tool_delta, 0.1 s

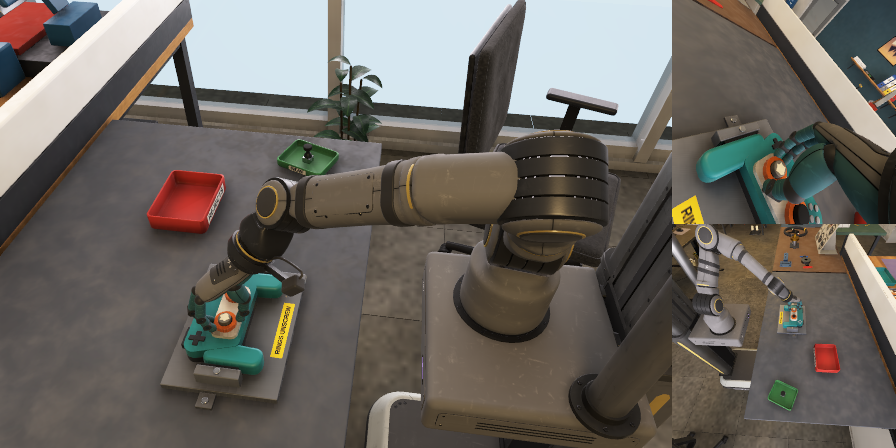R -155 617 433, 0 100 0, -97 0 -24, 28, tips 13 18 104, 20 58 106, 5 59 106. Base. Camera 1560, 1 70 72, 100 -1 0

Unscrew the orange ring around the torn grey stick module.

R500500500500500500484t501511498i499495499m500494498 B500500500
